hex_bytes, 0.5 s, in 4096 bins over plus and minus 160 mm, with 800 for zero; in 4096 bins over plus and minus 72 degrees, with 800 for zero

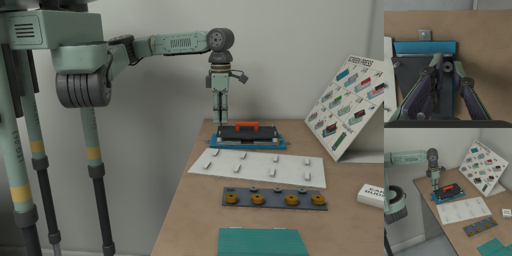R 85 267 987, 0 100 0, 16 0 99, 15. Base. Camera 339, -1 29 96, 100 4 0

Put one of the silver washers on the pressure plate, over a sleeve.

7F37FC870800800800ECC800800800
